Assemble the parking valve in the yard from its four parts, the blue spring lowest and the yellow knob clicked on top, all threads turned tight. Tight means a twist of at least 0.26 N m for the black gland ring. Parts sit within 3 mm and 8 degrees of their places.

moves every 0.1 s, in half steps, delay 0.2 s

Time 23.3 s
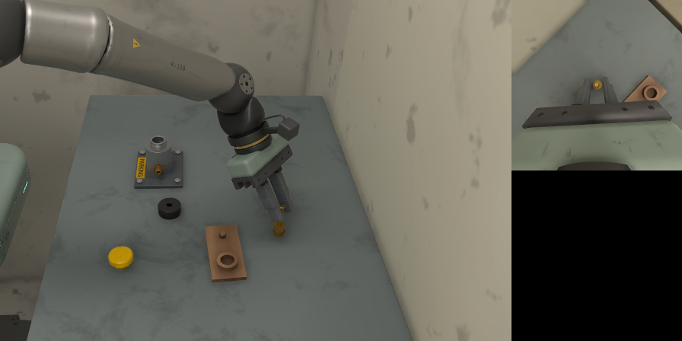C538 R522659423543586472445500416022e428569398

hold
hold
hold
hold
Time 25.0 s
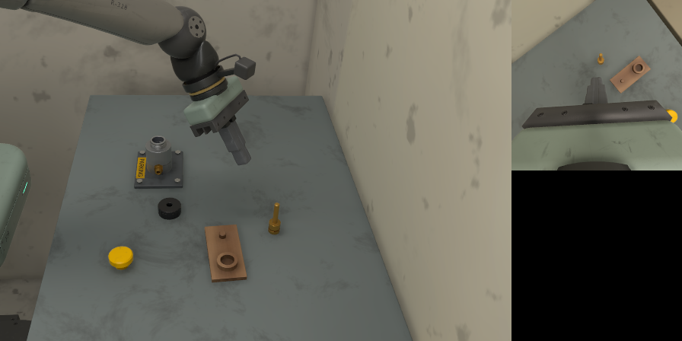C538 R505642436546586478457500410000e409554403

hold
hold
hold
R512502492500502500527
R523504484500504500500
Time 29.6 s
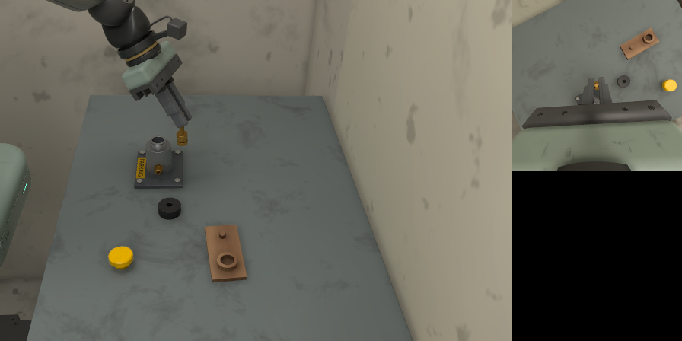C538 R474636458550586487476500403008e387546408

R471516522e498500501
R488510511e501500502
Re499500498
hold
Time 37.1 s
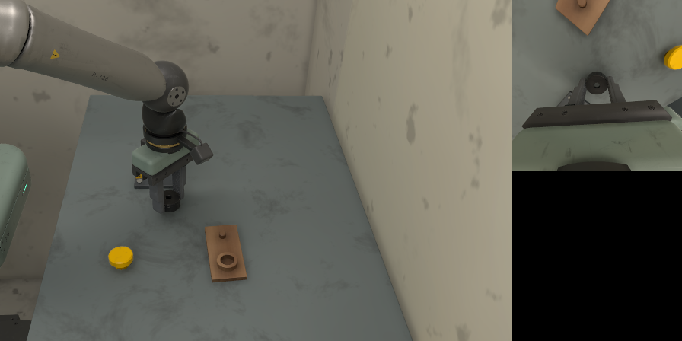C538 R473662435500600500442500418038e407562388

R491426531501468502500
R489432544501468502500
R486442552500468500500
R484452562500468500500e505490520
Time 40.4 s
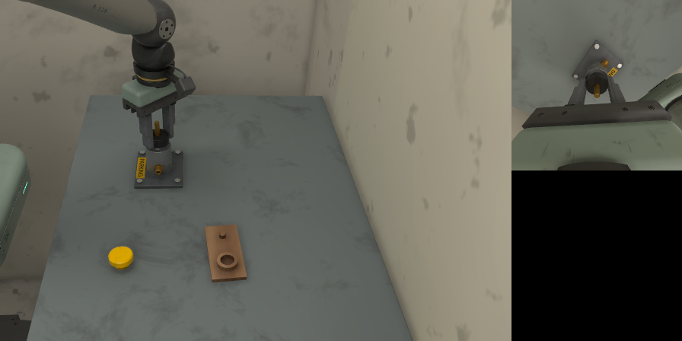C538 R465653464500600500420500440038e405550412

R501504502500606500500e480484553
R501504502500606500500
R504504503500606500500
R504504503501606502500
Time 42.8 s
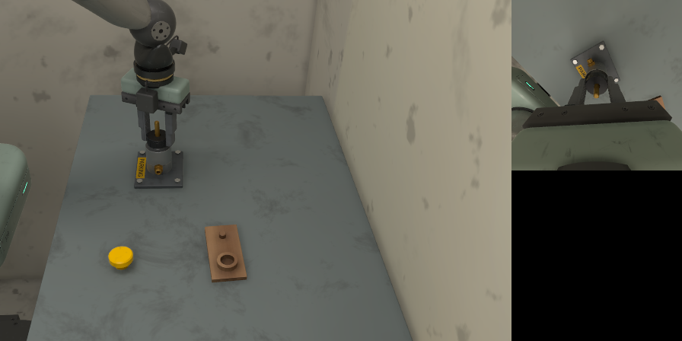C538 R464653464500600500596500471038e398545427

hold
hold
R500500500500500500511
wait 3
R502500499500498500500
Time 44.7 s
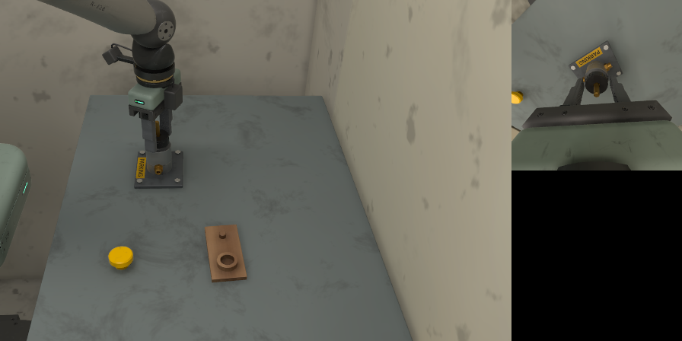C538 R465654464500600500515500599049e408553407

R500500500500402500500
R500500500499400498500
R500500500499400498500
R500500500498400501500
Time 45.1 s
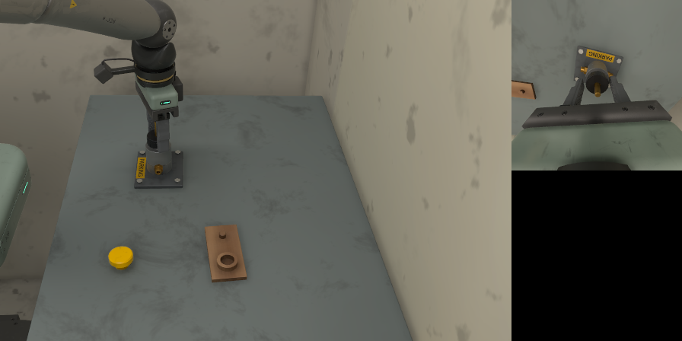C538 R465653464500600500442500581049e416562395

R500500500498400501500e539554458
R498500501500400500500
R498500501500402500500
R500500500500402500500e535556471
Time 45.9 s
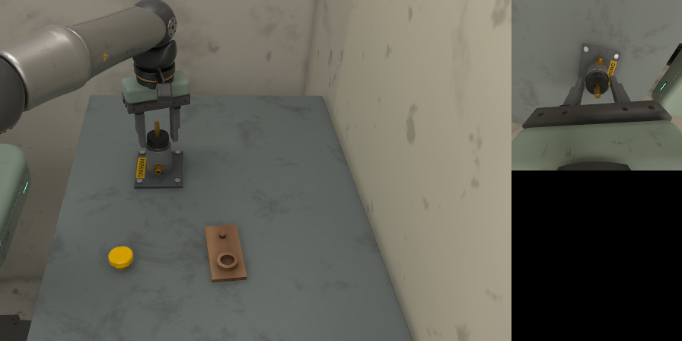C538 R465653464500600500417500444049e431585380

R500500500500454500500
hold
hold
R500500500500500500486
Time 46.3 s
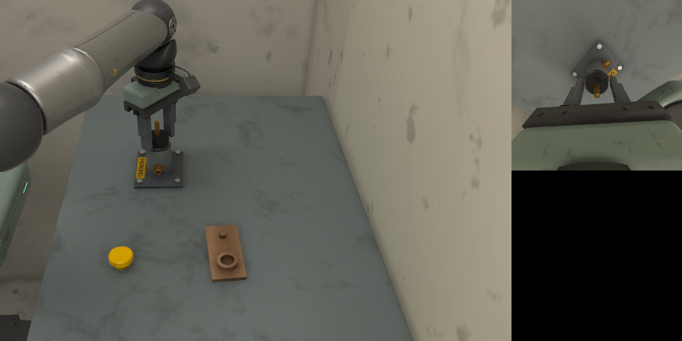C538 R465653464500600500443500418049e434591379

hold
hold
hold
R500500500500502500500
R500500500500524500494
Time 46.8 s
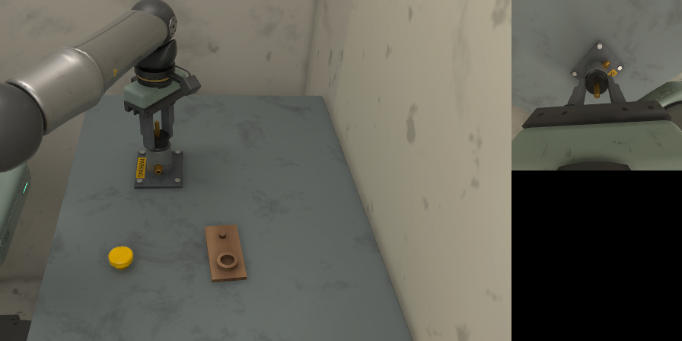C538 R465653464500600500443500418039e434590379

R500500500500552500500e488476506
R500500500500576500500
R500500500500594500500e471452519
R501500502500602500500
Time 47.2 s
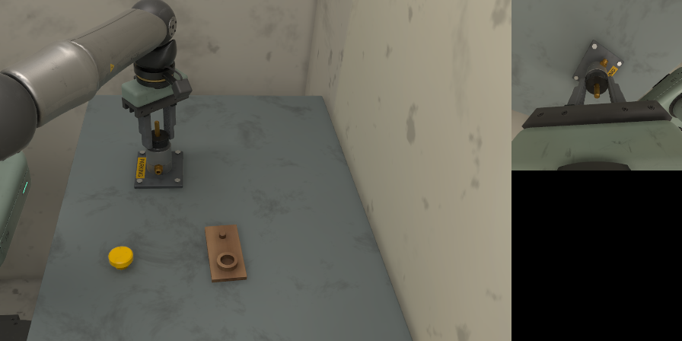C538 R465653464500600500418500443039e431585380

R501500502500602500500e469446527
R501500502500602500500
R503500501500602500500
R503500501500602500500e466448540
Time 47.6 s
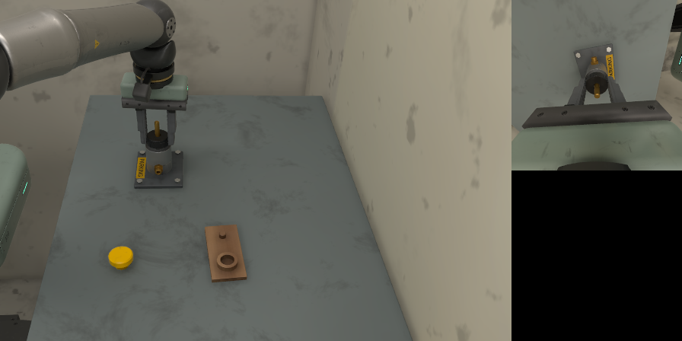C538 R464653464500600500402500519039e423573386

R503500501500602500500
R503500501500602500500
R503500501500602500500e465454551
R504500500500602500500
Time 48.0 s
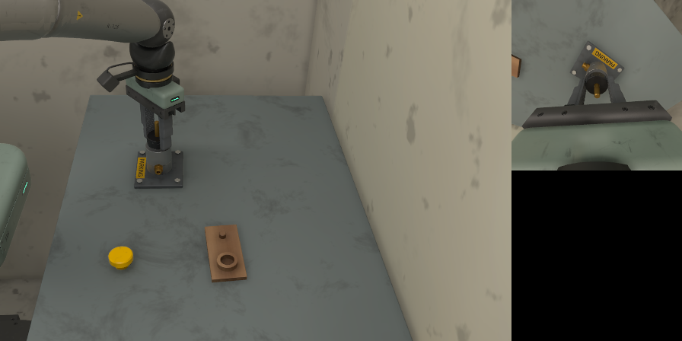C538 R464653464500600500444500583039e415561396

R504500500500602500500
R504500500500602500500
R504500500500602500500
R504500500500602500500
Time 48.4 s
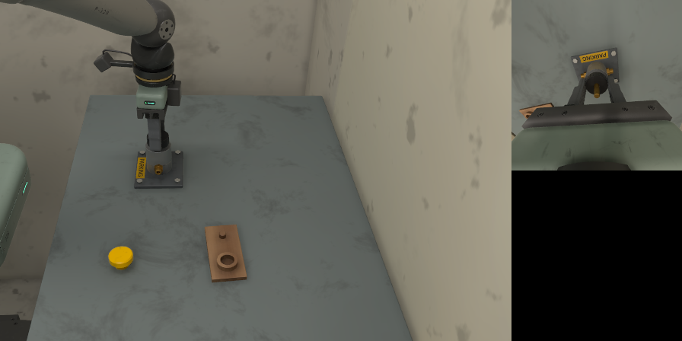C538 R464653464500600500529500596039e407552408

R504500498499602498500
R504500498499602498500
R504500498500602500500
R504500498500604500500
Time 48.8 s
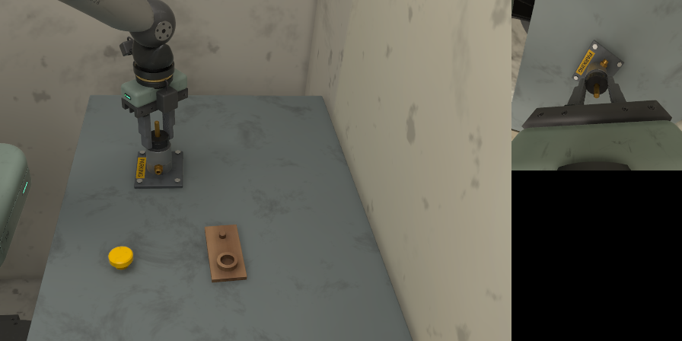C538 R464654464500600500583500555039e402547420

R504500498499602498500
R503500496499602498500
R503500496500602500500
R501500497498590501500
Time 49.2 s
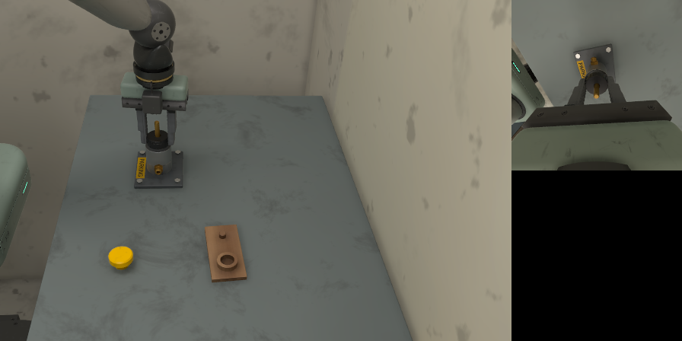C538 R464654464500600501598500479039e399545426

R501500497498574501500
R501500497500546500500
hold
hold
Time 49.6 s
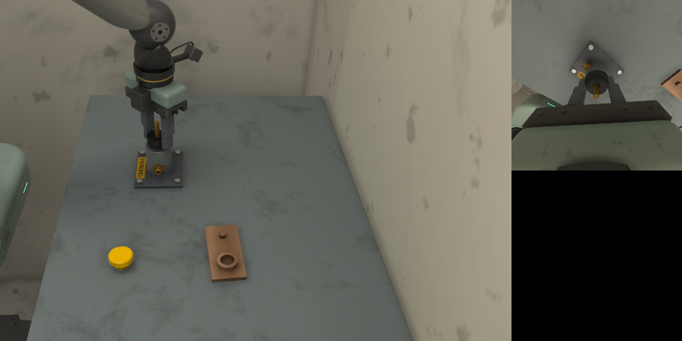C538 R465654464500600501573500431039e398545429

R500500500500500500500
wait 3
R500500500500500500510
hold
R500500500500498500500
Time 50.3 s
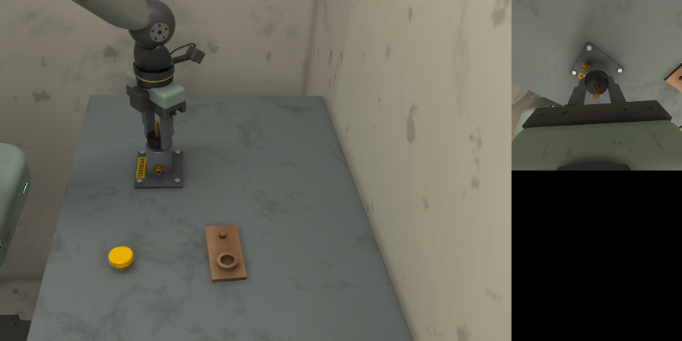C538 R465654464500600501571500430039e398545429

R500500500498480501500
R501500497498454501500
R501502497500428500500
R500502500500410500500e506504481
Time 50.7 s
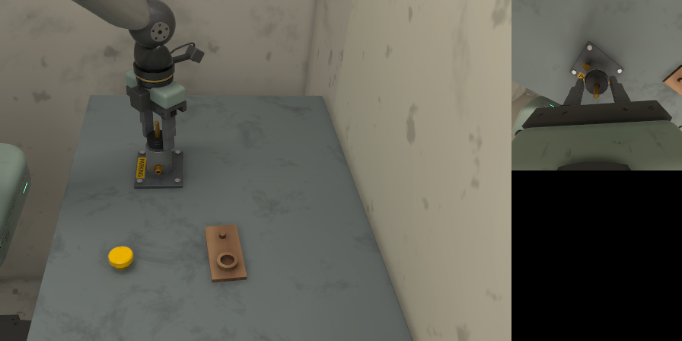C538 R465654464500600500579500439049e399545427

R500500500500402500500
R501498502500398500500
R500500500500398500500
R500500500500398500500e517512462
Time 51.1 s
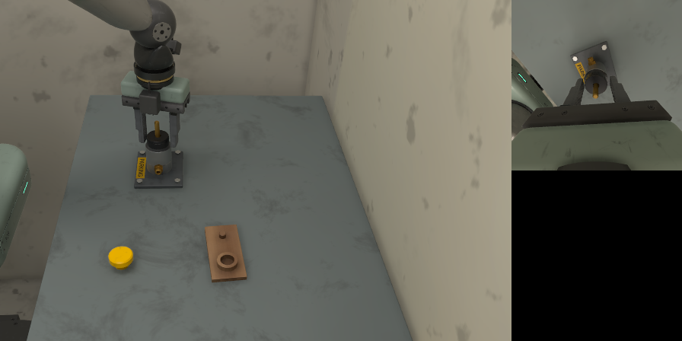C538 R465654464500600500599500514049e401547422

R500500500500398500500
R500500500500398500500
R499502498500400500500
R500500500500400500500
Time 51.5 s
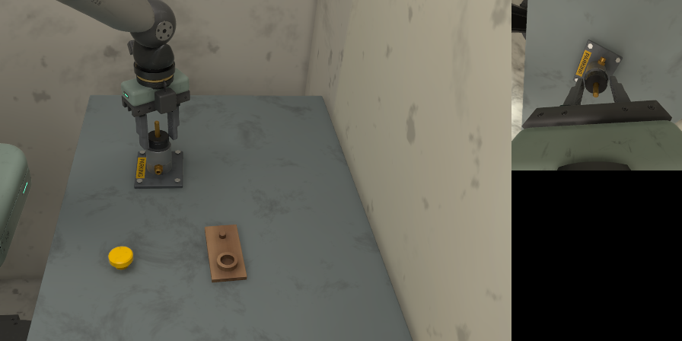C538 R465654464500600500568500574049e405550412

R500500500500398500500
R500500500500398500500
R500500500500400500500
R500500500500398500500e539548449
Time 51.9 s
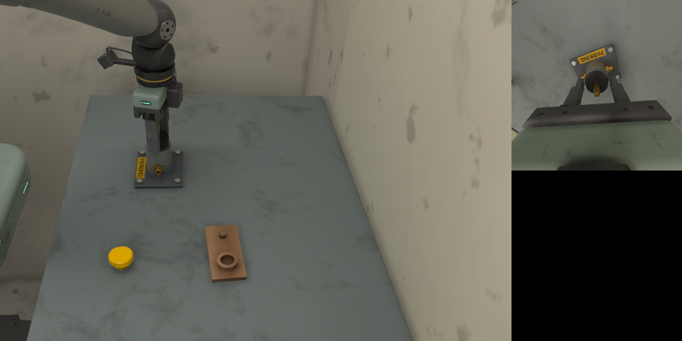C538 R465654464500600500495500600049e413558399

R500502500500398500500
R500502500500400500500e539554458
R498500501497400499500
R500500500499398498500e537556466
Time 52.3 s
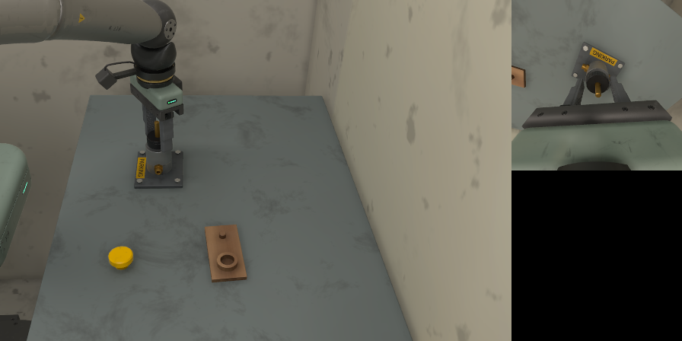C538 R465654464500600501426500567049e421569389

R500500500500398500500
R500500500500400500500e534556474
R498500501500400500500
R500502500500398500500e531554482
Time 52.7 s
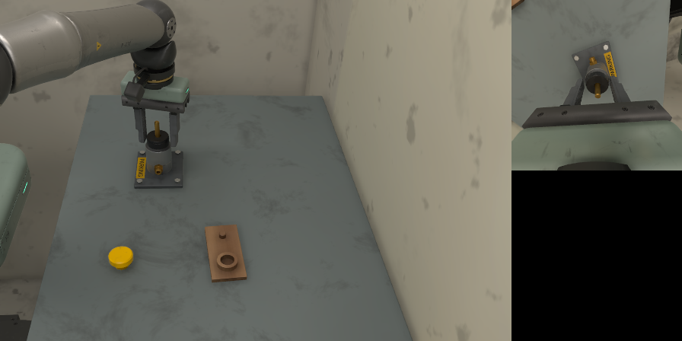C538 R465654464500600500400500495049e429582382

R500500500500408500500
R500500500500424500500e522542491
R500500500499448498500
hold
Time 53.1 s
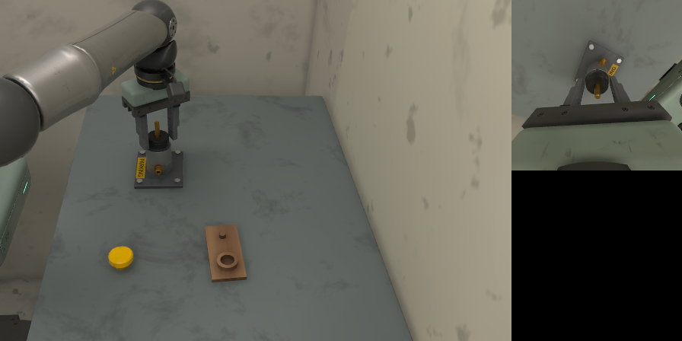C538 R465654464500600500433500425049e435592378

R498500501500496500500
R500500500500500500487
hold
hold
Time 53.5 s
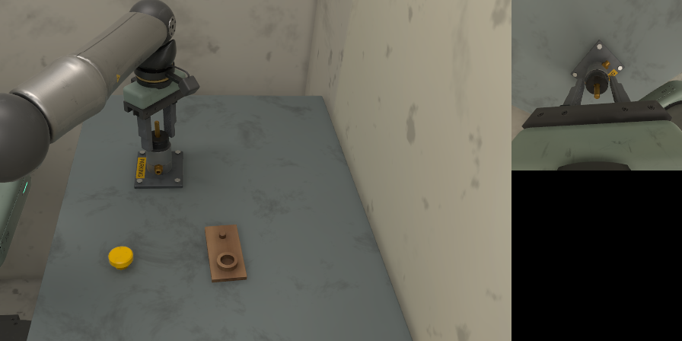C538 R465654464500600500441500419049e435594378

R500500500500500500495
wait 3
R500500500500518500500
R500500500500546500500e489478505
R500500500500572500500
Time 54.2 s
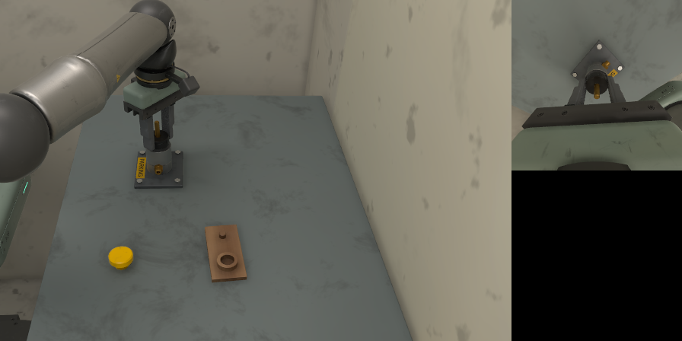C538 R465654464500600500440500420039e435593378

R500500500501592502500e476454514
R501500502500600500500
R501500502500602500500e470446524
R501500502500602500500
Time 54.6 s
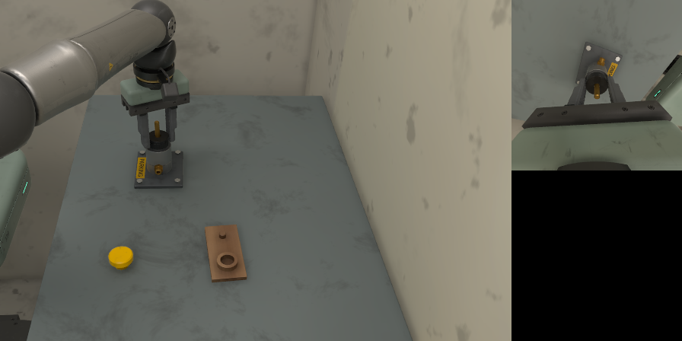C538 R464654464500600500405500468039e430582381

R503500501500602500500e468446530
R503500501500602500500
R503500501500602500500
R503500501500604500500e465450542
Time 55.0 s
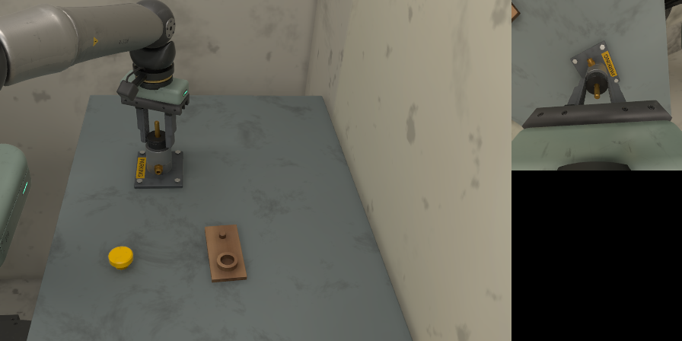C538 R464654464500600500410500544039e422570388

R503500501500604500500
R504500500500602500500
R504500500500602500500
R504500500499602498500e466460553
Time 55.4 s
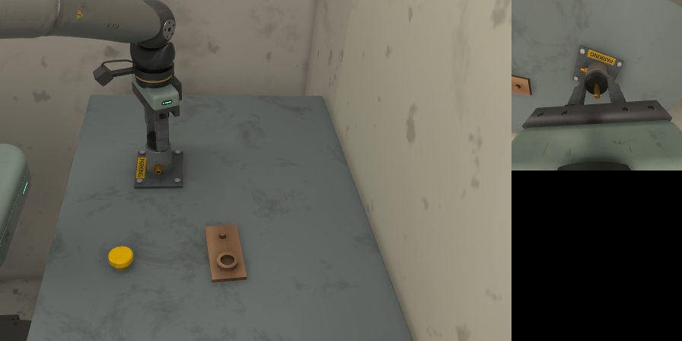C538 R464654464500600500469500595039e414559398

R504500500499602498500
R504500500499602498500
R504500498499602498500
R504500498499602498500
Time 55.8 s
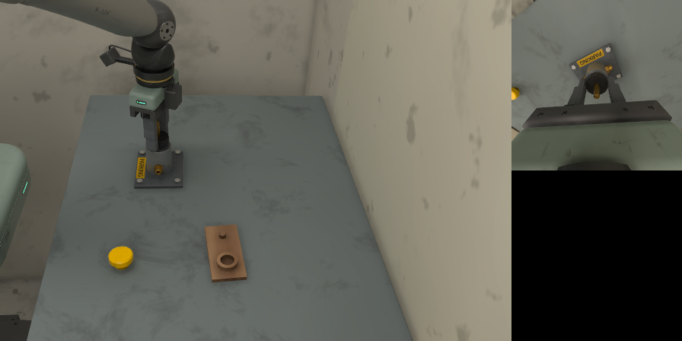C538 R464654464499600500545500589038e407551410

R504500498499604498500
R504500498500602500500
R504500498500602500500
R503500496499602498500
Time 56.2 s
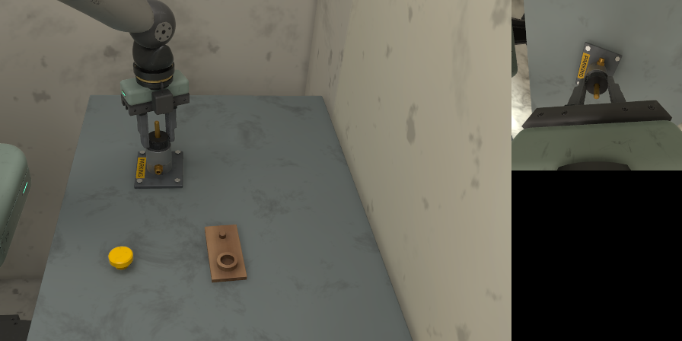C538 R464654464500600500595500530038e401547421

R503500496498602501500
R501500497498594501500
R501500497500578500500
R501500497500552500500
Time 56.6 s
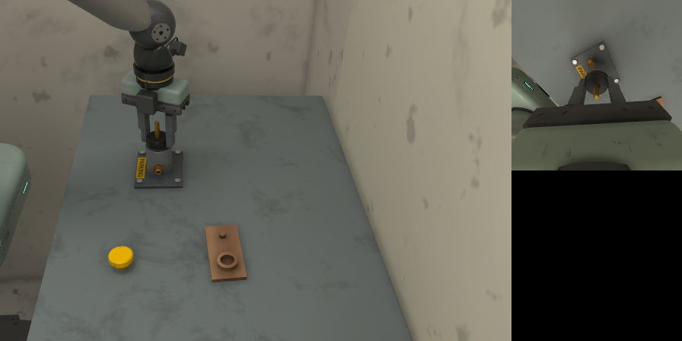C538 R464654464500600500589500455039e399545427

hold
R501500497498504501500
hold
hold
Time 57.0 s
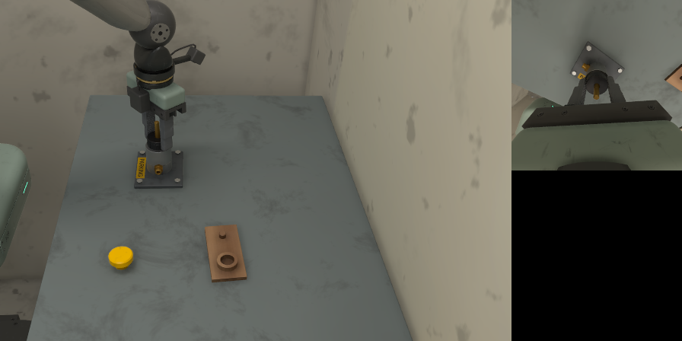C538 R465654464500600501571500429038e399545428

R500500500500500500500
hold
hold
hold
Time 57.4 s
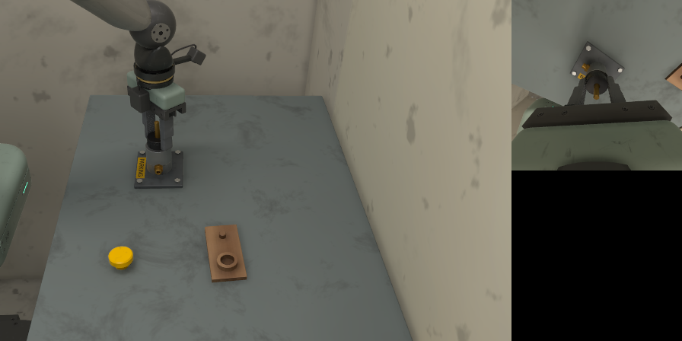C538 R465654464500600500570500429038e398545428

hold
R500500500500498500510
hold
R500500500500500500500
hold
R500500500500486500500
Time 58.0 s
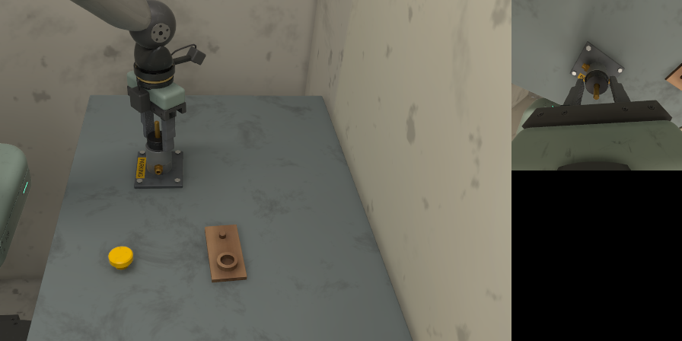C538 R465654464500600500570500429048e398545428

R501500497500458500500
R501500497500432500500
R500500500500412500500
R500500500499402498500e511506477
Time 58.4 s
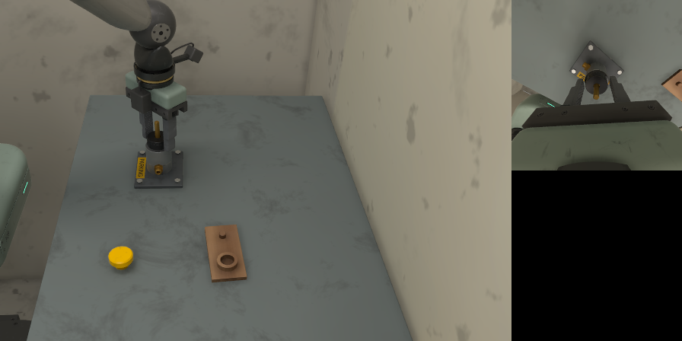C538 R465654464500600500584500446048e399546425

R500500500499400498500
R498500501500398500500
R500502500500398500500
R502500499500398500500
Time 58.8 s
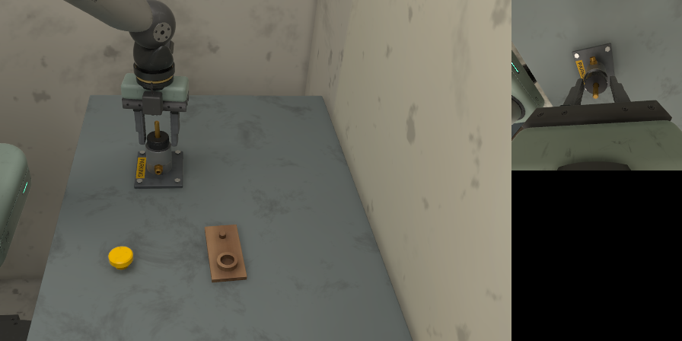C538 R465654464501600500598499518048e403548418

R500500500500398500500
R500500500500398500500
R500500500498398501500
R500500500500398500500
